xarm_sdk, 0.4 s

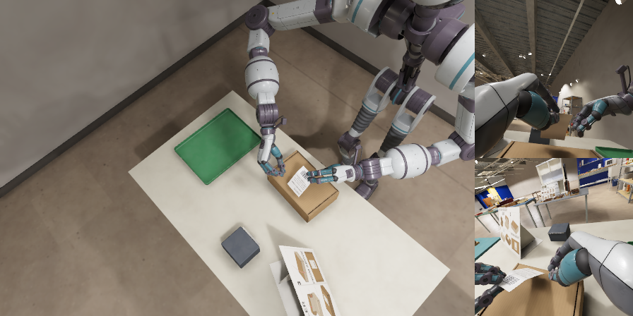R 619 -96 930, -8 71 -70, 100 5 -7, 0, tips 21 52 153, 30 67 155, 6 64 154. L 554 15 964, 66 -69 -28, -59 -25 -77, 0, tips 22 -50 152, 30 -67 154, 6 -68 154. Base. Camera 1093 352 2291, -25 -41 -88, -74 67 -10
right.set_servo_cartesian([619.3, -96.5, 930.0, -174.2, -45.6, 88.5])
right.set_gripper_position(0)
right.move_thumb(21.1, 51.7, 153.0)
right.move_index(30.2, 66.8, 154.6)
right.move_middle(5.8, 63.7, 154.2)
left.set_servo_cartesian([554.1, 15.2, 964.4, -109.9, -35.0, -124.5])
left.set_gripper_position(0)
left.move_thumb(21.6, -50.3, 152.5)
left.move_index(29.7, -67.3, 154.3)
left.move_middle(5.9, -67.8, 154.0)
base.move(0.0, 0.0, 0.0)

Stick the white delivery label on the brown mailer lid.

right.set_servo_cartesian([619.9, -96.1, 929.1, -174.1, -45.5, 88.4])
right.move_thumb(21.4, 55.1, 152.1)
right.move_index(30.1, 64.5, 153.8)
right.move_middle(5.8, 63.7, 154.0)
left.set_servo_cartesian([542.0, 15.8, 928.3, -109.6, -35.5, -124.9])
left.move_thumb(21.6, -51.0, 152.0)
left.move_index(29.7, -65.1, 154.2)
left.move_middle(5.8, -66.6, 154.0)
base.move(0.1, 0.1, 0.0)
